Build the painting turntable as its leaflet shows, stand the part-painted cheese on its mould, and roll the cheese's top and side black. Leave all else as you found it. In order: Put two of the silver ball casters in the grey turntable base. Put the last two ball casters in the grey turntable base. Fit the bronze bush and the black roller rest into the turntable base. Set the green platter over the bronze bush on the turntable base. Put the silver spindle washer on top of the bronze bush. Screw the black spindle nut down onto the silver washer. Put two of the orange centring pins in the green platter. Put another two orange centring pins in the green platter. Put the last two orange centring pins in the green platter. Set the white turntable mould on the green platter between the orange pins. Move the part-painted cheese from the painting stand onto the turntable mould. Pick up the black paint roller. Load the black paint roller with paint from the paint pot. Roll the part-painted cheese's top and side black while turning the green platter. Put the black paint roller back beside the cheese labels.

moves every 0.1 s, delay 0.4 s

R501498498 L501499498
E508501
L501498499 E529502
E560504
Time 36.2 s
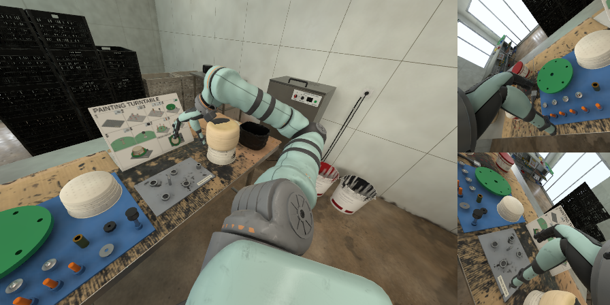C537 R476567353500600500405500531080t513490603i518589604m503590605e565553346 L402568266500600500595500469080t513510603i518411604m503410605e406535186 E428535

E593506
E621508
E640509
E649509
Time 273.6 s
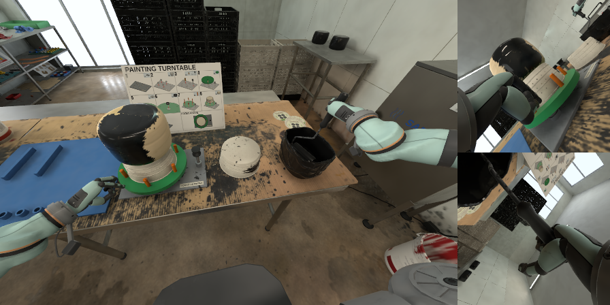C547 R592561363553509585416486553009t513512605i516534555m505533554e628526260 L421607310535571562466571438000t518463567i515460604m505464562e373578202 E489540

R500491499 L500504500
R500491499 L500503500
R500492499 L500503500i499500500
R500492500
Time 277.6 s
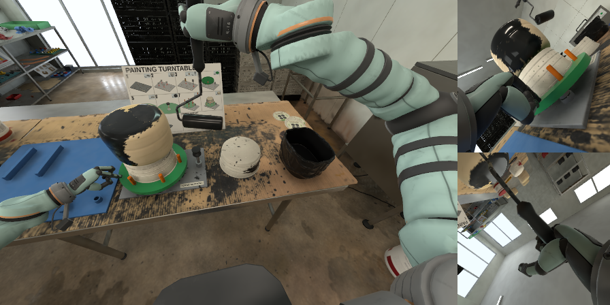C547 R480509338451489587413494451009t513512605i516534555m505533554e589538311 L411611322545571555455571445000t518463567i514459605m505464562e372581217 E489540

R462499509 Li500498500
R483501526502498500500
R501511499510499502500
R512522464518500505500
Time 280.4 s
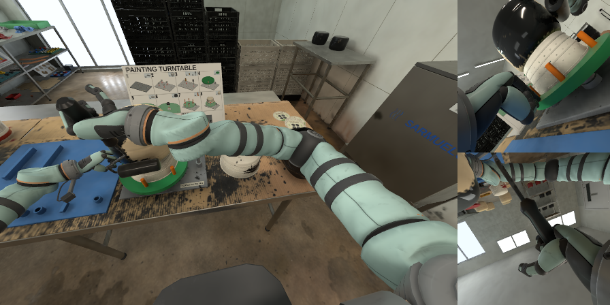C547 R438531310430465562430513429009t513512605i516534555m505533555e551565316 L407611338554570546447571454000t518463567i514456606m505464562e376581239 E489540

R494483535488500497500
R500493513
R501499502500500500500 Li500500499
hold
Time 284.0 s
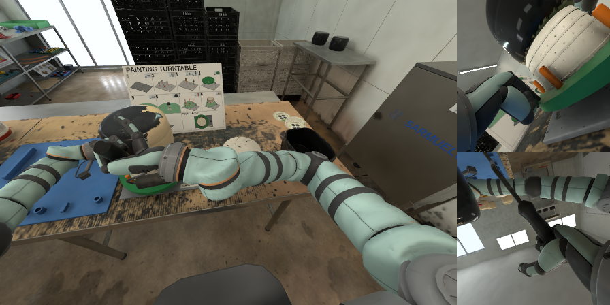C547 R455540301434459563426516434009t513512605i516534555m505533555e564580311 L413611353562570536440572464000t518463567i514456605m505464562e390579264 E489540

R566479572489524506500e539487482 Li500501499
R575485562489525506500e539488477 Li500501499
R584492549488527506500e541491471 Li500501499
R591501534488527506500e543494462 Li500501499
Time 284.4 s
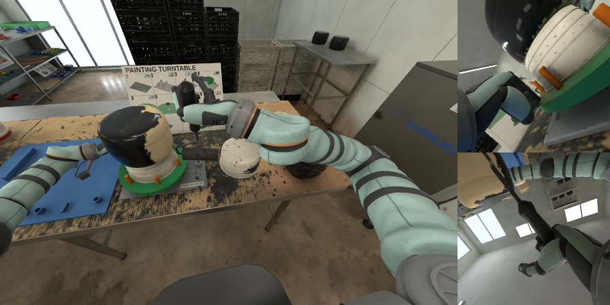C547 R488527327458466584410504456009t513512605i516534555m505533555e595570305 L412611353561570536440571464000t518463567i514457605m505464562e389579264 E489540

R595507523489526506500e543494453 Li500501499
R598510518489527506500e540492449 Li500501499
R599512516488527505500e532492451
R596513513488526505500
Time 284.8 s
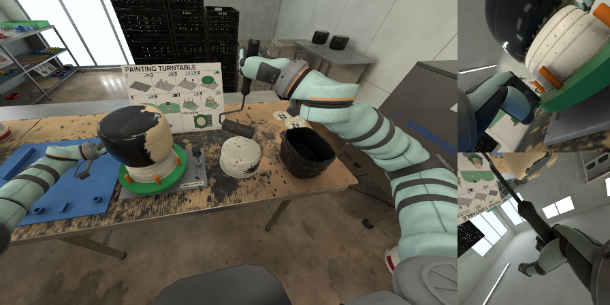C547 R518523351489477597401493487009t513512605i516534555m505533555e609565296 L412611353561570536440571464000t518463567i514457605m505464562e389579264 E489540

R589513511490524505500
R567518507493519504500
R543522503495513503500
R521514501 Li500500499
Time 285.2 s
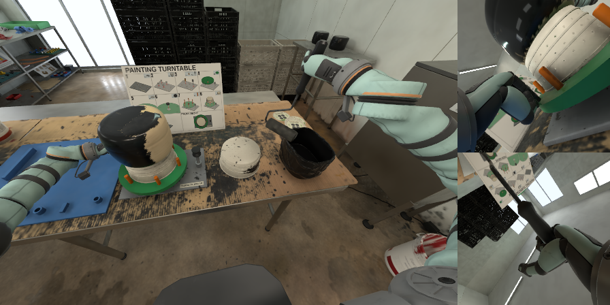C547 R566530360531497595406487530009t513512605i516534555m505533555e629561269 L412611353561570536440571464000t518463567i514458605m505464562e388579264 E489540

R506504500499503501500
hold
hold
hold
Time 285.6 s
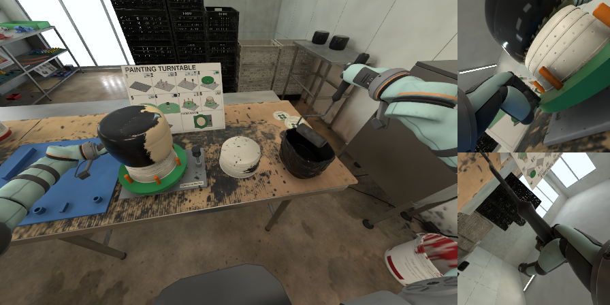C547 R591538362551507586415486551009t513512605i516534555m505533555e631565262 L412611353561570536440571464000t518463567i514458605m505464562e388579264 E489540

hold
hold
R500499499
hold
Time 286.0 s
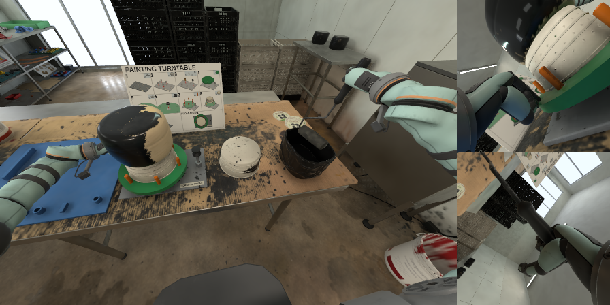C547 R592539363553508585417486553009t513512605i516534555m505533555e631566261 L412611353561570536440571464000t518463567i514458605m505464562e389579264 E489540

hold
hold
hold
R500529499 L500500500i500499500
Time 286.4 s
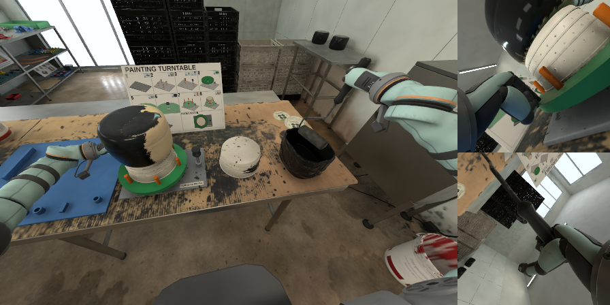C547 R593539363553508585417486553009t513512605i516534555m505533555e631566261 L412611353561570536440571464000t518463567i514458605m505464562e389579264 E489540

R499557500501500499500 L500498500
R499557500 L500496500
R500544499 L499493500i500499500
R500528498 L497490500
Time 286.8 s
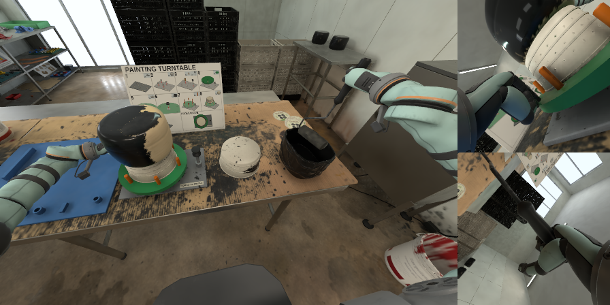C547 R593541363553508585417486553009t513512605i516534555m505533555e631570260 L412611353561570536440571464000t518463567i514458605m505464562e389579264 E489540

R499515498 L496489498i500498501
R499506498 L495491494500498500500i500498501
R500502499 L494494489500496500500i500499500
R500500499 L493496484500495500500i500501500
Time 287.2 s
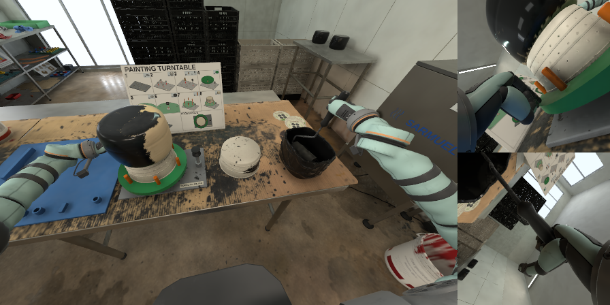C547 R592564362553507585416486553009t513512605i516534555m505533555e626587254 L412609353561571536439571464000t518463567i515460605m505464562e388578264 E489540

L491497481500495500500
L490498477500494500500
L490498474500493499500
L494498473501493499500
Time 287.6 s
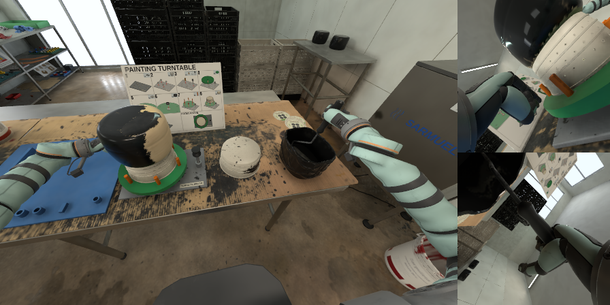C547 R592567362553507585416486553009t513512605i516534555m505533555e625588254 L410606352560571538440571462000t518463567i515459605m505464562e385578259 E489540

L499498472501493500500
L501499472500493500500
L502499472500493499500
L506498473500493499500
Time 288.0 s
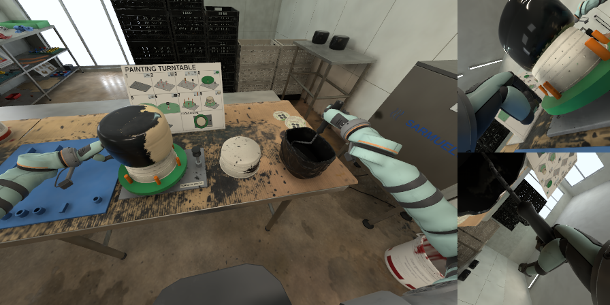C547 R592567363553507585416486553009t513512605i516534555m505533555e625588254 L405606343556571543444570456000t518463567i515460605m505464562e377578245 E489540

R500497499 L509499474500493500500
R500493499 L511499474500493500500
R500488498 L513498475500493500500
R500488498 L515498476500493500500
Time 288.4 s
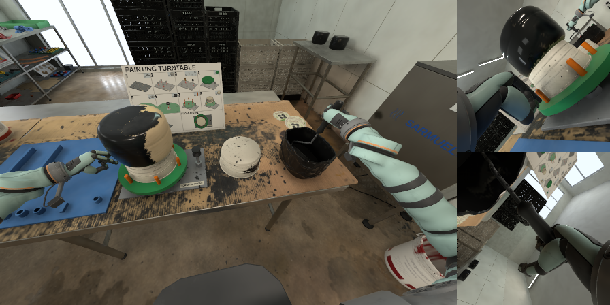C547 R592567363553507585416486553009t513512605i516534555m505533555e625588254 L405606331550571550450571450000t518463567i515460605m505464562e372577229 E489540

R501491499 L517499478500493499500
R501492499 L519500481501493499500
R500492499 L520499484501493500500
R500492499 L518499486500494500500
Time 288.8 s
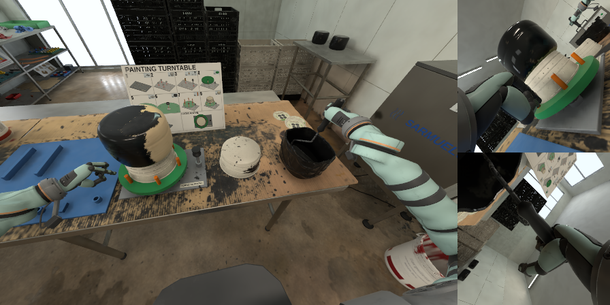C547 R592564363553507585416486553009t513512605i516534555m505533555e626586255 L410606319543571555456570444000t518463567i515460605m505464562e370575212 E489540

R501492499 L515500488500495500500
R500492499 L510503494
R500492499 L506506500
R500492499 L504507503
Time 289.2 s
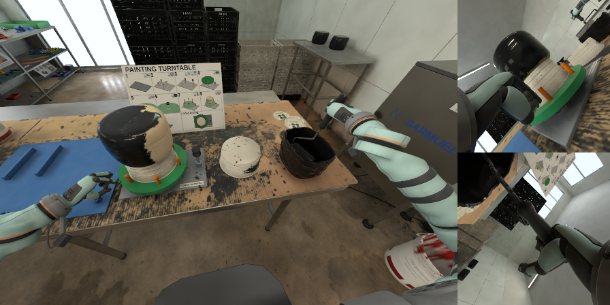C547 R592561363553507585416486553009t513512605i516534555m505533555e627584256 L418606312537571560463571439000t518463567i515460605m505464562e372576203 E489540

R500492499 L502507502500500500500
R500492499 L501506501
R500491499 L500505500
R500491498 L500504500
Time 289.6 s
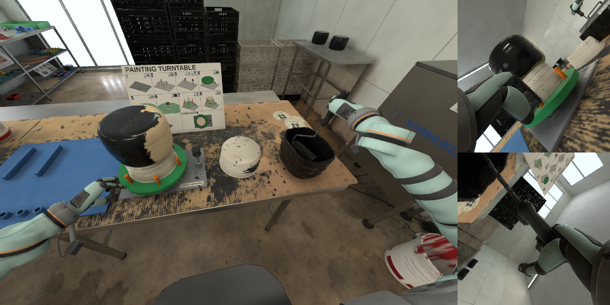C547 R592558363553507585416486553009t513512605i516534555m505533555e628581257 L422608310535571562465571438000t518463567i515460605m505464562e373580203 E489540

R500492499 L500504500
R500493500
R500493500 L499503501
R499492500 L494502504499502500500i500503499
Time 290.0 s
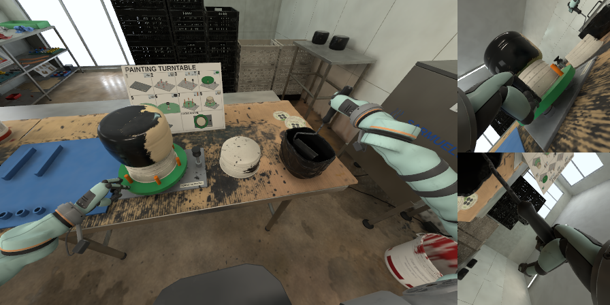C547 R592555363553507585416486553009t513512605i516534555m505533555e628579258 L423611311535571562465571438000t518463567i514459605m505464562e374582204 E489540

R499491500 L489502507500504500500
R499492500 L484503511500505500500i500504499
R499492500 L481503514499506500500e498500515
R499492500 L481503517500506500500i500504499e499501518
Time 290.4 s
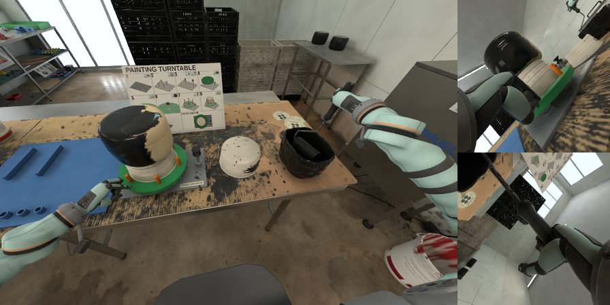C547 R592553363553507585416486553009t513512605i516534555m505533555e629578259 L422611311535571562465571439000t518463567i514457605m505464562e374582204 E489540

R499492500 L483503518500506500500e499501521
R499492500 L486503517499506501500i501504499e499501520
R499492500 L490503514499504501500e499500518
L494503508500502500500i501505498
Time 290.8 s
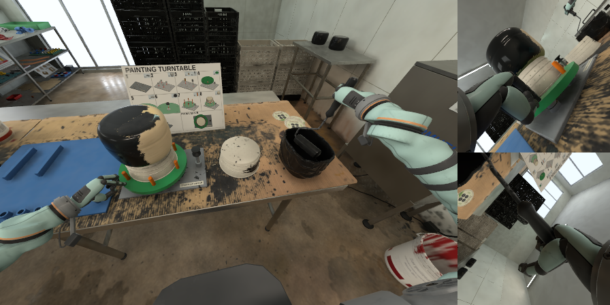C547 R592550363553507585416486553009t513512605i516534555m505533555e629575260 L417611315540571559461571441000t518463567i514458605m505464562e372581209 E489540

hold
L499503501i500503499
Li500504499
R499498500
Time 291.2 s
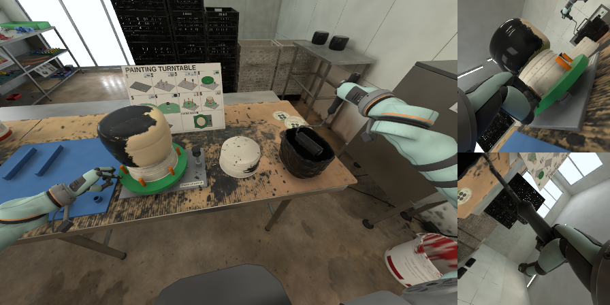C547 R592547363553507585416486553009t513512605i516534555m505533555e630573260 L411611322545571555456571445000t518463567i515459605m505464562e372580217 E489540

Li500503499
hold
R498497500
hold
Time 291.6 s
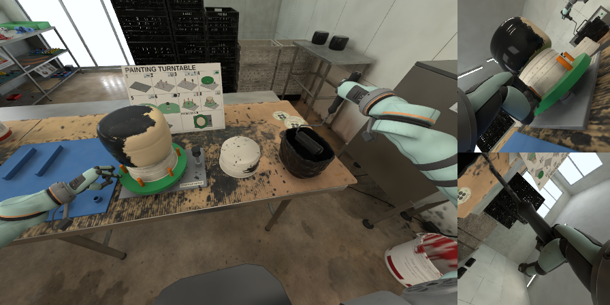C547 R592547363553507585416486553009t513512605i516534555m505533555e630573260 L411611322545570555456571445000t518463567i514460605m505464562e372580217 E489540

hold
hold
hold
hold
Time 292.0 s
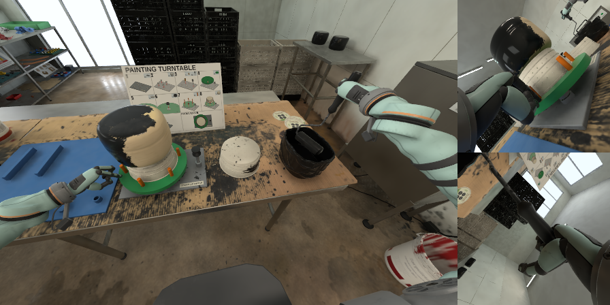C547 R592547363553507585416486553009t513512605i516534555m505533555e630572261 L411611322545570555456571445000t518463567i514460605m505464562e372580217 E489540

hold
hold
hold
R498479499e501488506
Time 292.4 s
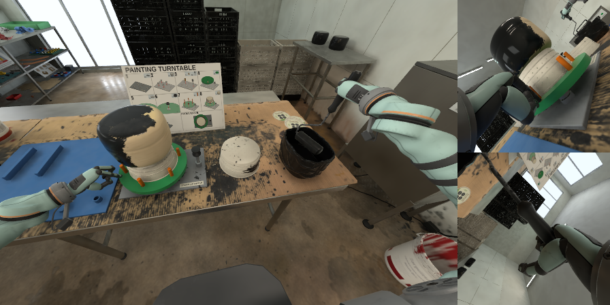C547 R592547363553507585416486553009t513512605i516534555m505533555e630572261 L411611322545570555456571445000t518463567i514460605m505464562e372580217 E489540

R491460499501499500500e503472511 L499504501
R464456500502491499500e500463520
R437460501503483498500e494465529 L499504500
R420466500504478498500e487471536
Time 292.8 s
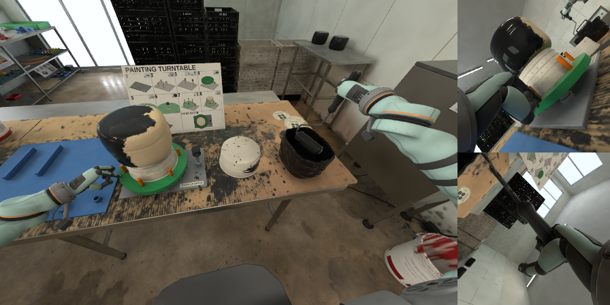C547 R592547363553507585416486553009t513512605i516534555m505533555e630572261 L411611322545570555456571445000t518463567i514460605m505464562e372580217 E489540

R413470499504476499500e479483544
R411473497504475499500e469493551 Li501505498
R410474496505475498500
R409473494505475498500
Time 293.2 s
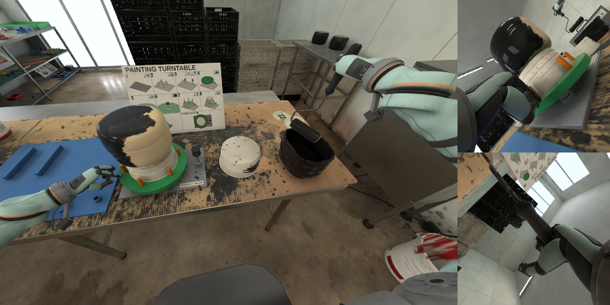C547 R573528364539502592409486539009t513512605i516534555m505533555e627556274 L410611322545570555456571445000t518463567i514459605m505464562e372580217 E489540

R408474489505474498500 Li501506498
R411480474505473497500
R416487459505473497500
R422493448505474498500e456497524 Li500505498
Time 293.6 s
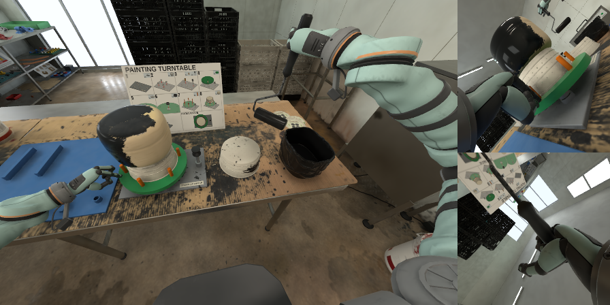C547 R539518363510497599401487509009t513512605i516534555m505533555e616554291 L411611322545570555456571445000t518463567i514459605m505464562e372580217 E489540

R426496442505474498500e455498521
R426497440505474498500e450495519
R425498444504475498500e444493516
R424499456503481499500 Li500504499
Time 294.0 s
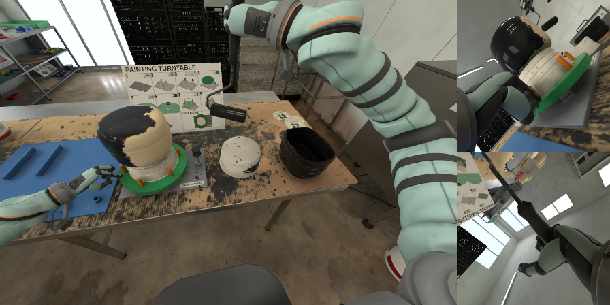C547 R500509353473490596404491472009t513512605i516534555m505533555e596549308 L411611322545570555456571445000t518463567i515459605m505464562e372580217 E489540

R425499469502488499500
R433499478502491499500
R446499487501493500500 Li501506498
R466499510500496500500 Li501507497
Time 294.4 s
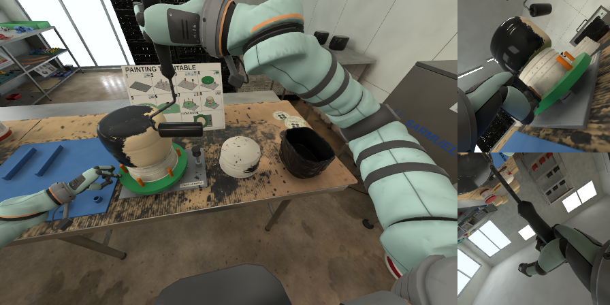C547 R466508328440485579421497439009t513512605i516534555m505533555e574548317 L411611322545570555456571445000t518463567i514460605m505464562e372580217 E489540

R484500526502498500500 Li501508497
R501510499511499503500
R512521463518500505500
R512532461516500505500 Li501508497
